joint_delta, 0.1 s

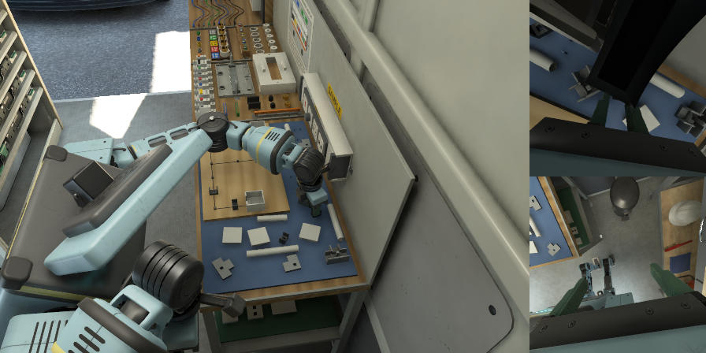R joints 28 130 49 113 -37 102 -130, 330 -278 339, 0 0 -100, 0 -100 0, 110. L joints 128 25 -93 66 86 -85 57, 682 199 51, 17 4 -98, 27 -96 0, 27. Torso joints 296. Base. Camera 417 -559 1009, 10 69 -72, 99 -13 1

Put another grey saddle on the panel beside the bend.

L486497499494492511503500 B500500500
